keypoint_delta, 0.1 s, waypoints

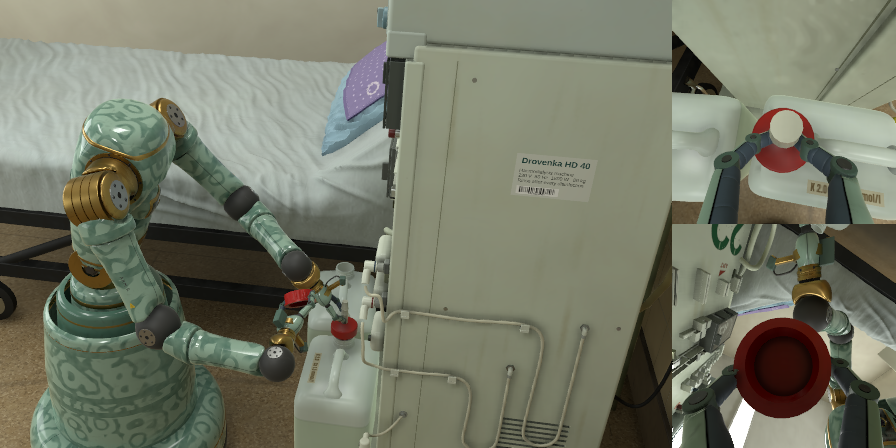R -51 956 1249, 19 -14 97, -82 52 24, 51, tips 0 -32 96, 0 30 97. L 44 1108 1386, 61 79 -1, -4 1 -100, 9, tips 0 10 96, 0 -10 96. Camera 1441, 1 53 85, 100 -3 0

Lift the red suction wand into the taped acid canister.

R500501500489508503513492496t500518497i500474494 L500510499500500510499500492t500486493i500520489
